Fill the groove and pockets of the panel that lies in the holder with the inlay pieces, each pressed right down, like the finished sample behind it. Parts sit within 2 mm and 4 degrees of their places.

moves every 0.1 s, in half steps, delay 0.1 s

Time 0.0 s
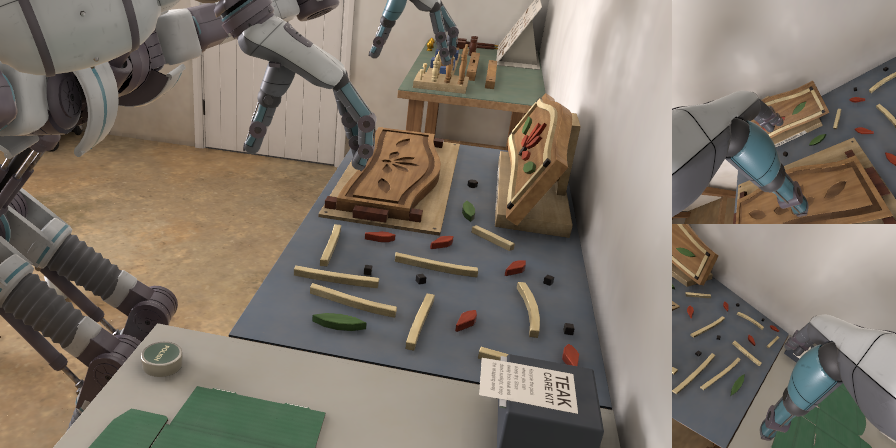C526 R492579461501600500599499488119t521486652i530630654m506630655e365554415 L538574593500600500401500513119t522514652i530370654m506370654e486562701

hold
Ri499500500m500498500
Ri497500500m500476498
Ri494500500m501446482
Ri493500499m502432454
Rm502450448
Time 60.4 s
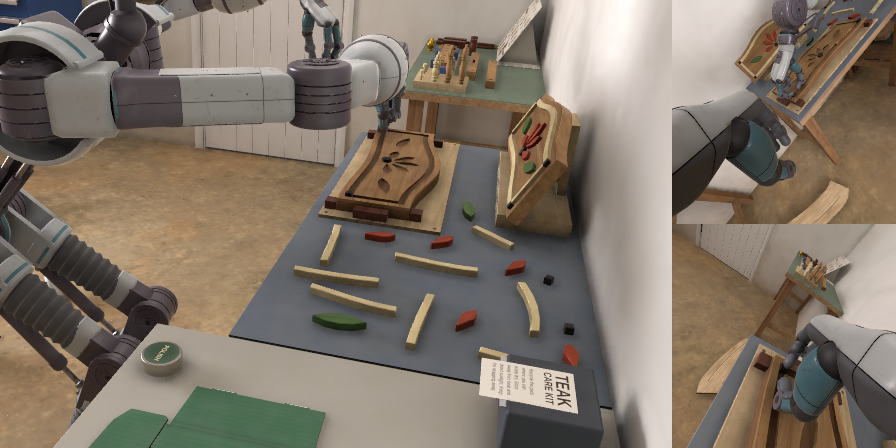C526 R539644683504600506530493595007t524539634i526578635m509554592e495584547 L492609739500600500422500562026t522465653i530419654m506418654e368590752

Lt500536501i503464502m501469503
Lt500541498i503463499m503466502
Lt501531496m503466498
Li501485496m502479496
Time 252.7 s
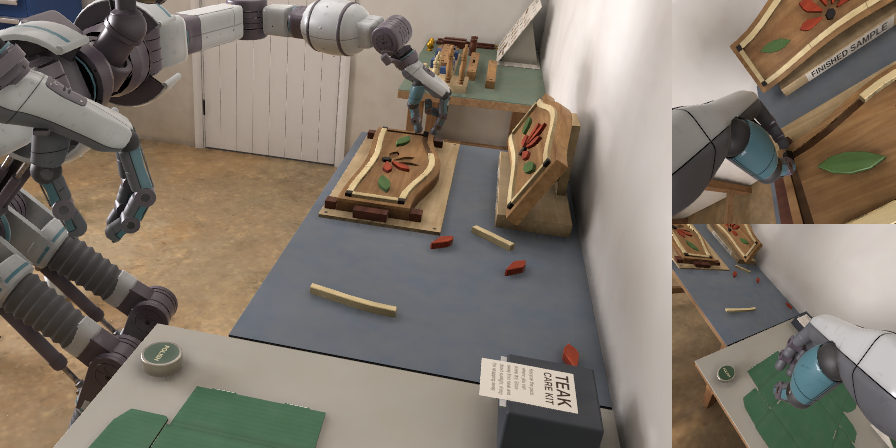C526 R437586413500600500598500522019t521539653i533578655m509578655e325598421 L565639679500600502402499520008t522462654i524422655m509445584e441586743

L507500498t499500500m500502505
L510500498m500500503
L510500498m500500503e508492496
L507500498m500499502
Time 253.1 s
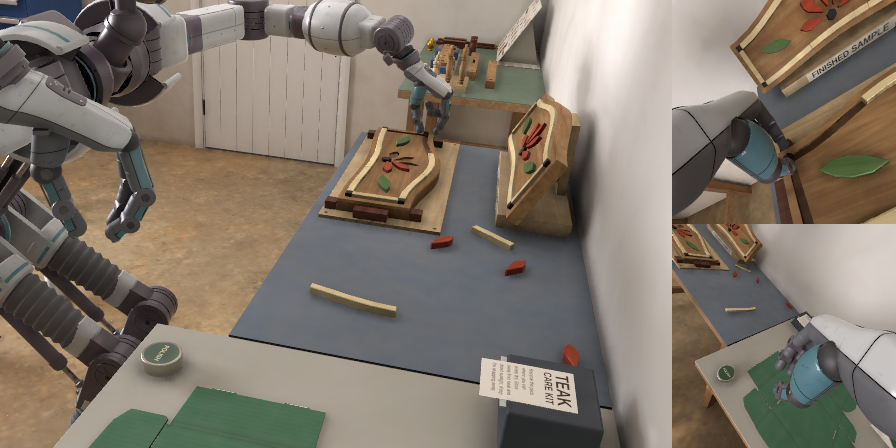C526 R437586413500600500598500522019t521539653i533578655m509578655e325598421 L566639679500600502402499520007t521462654i523422655m509447590e442586743

Lm500499502
L497494500m500499502
L494480501m500499502
L480478502
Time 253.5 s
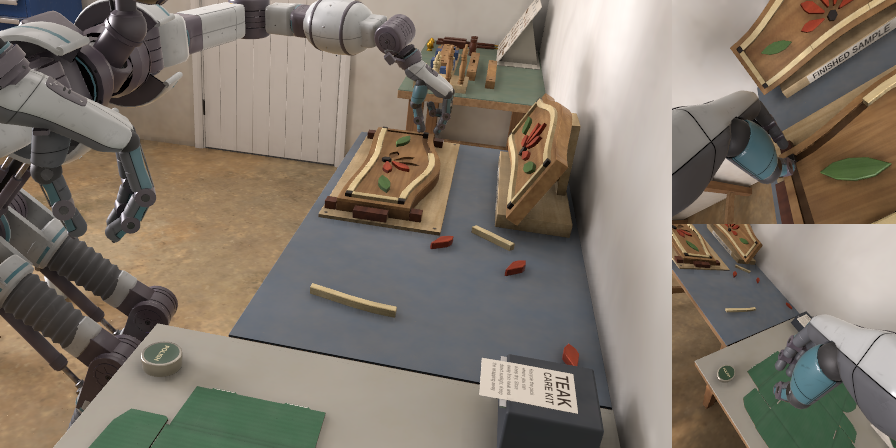C526 R437586413500600500598500522019t521539653i533578655m509578655e325598421 L566638678500600502402499520008t521462654i523422655m509447592e442585742

L459490505
L460504508
L478516505
L494518501
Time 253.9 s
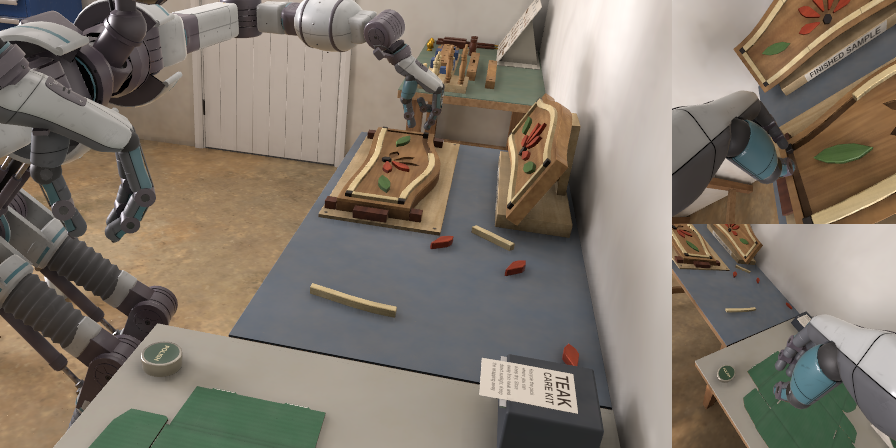C526 R437586413500600500598500522019t521539653i533578655m509578655e325598421 L559636680500600502402500520008t521462654i523422655m509446593e437586745

L503512500
hold
L500506500
hold
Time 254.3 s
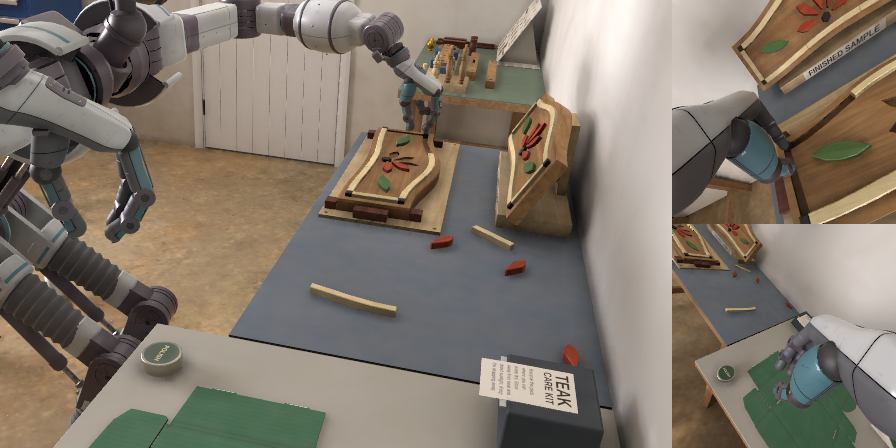C526 R437586413500600500598500522019t521539653i533578655m509578655e325598421 L560638679500600502402500520007t521462654i524424655m509446593e436586745

L502500501501500506500i500498500
L502492501501500511500
L505488488500500516500
L503492468501500521500
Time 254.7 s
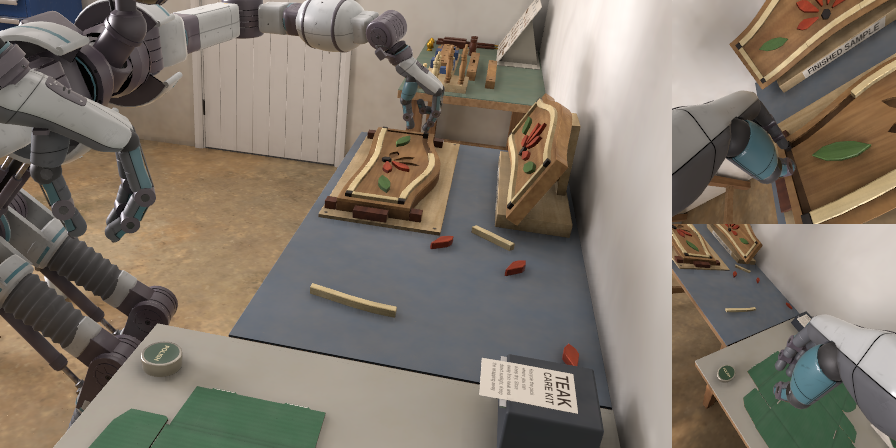C526 R437586413500600500598500522019t521539653i533578655m509578655e325598421 L559637679495600502402495520008t521462654i524422655m509446593e438586744

L501504464500500518500
L501518480i500501500
L501520498500500503500
L501510508e500494500
